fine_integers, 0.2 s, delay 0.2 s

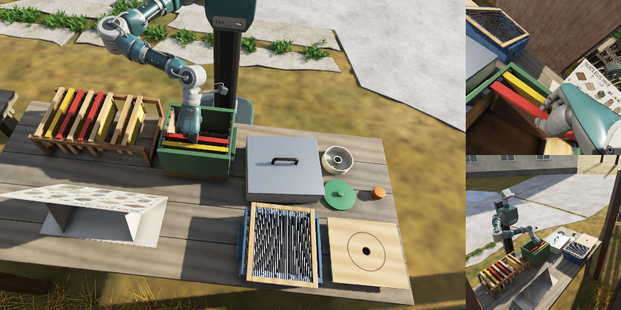R 598 -52 193, 0 0 -100, 100 -1 0, 6, tips 15 31 124, 16 59 126, 7 45 63, -10 43 56, -22 41 51. Base. Camera 1144 87 1052, -50 0 -87, -9 99 5
59772,-5231,19294,-22302,-22123,13,587,1534,3144,12437,1573,5921,12568,676,4541,6279,-1012,4258,5576,-2156,4136,5122,0,0,0

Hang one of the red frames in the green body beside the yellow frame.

59780,-5247,19362,-22309,-22123,5,670,1536,3039,12439,1572,6035,12571,673,4539,6265,-1050,4214,5611,-2112,4132,5128,16,4,0
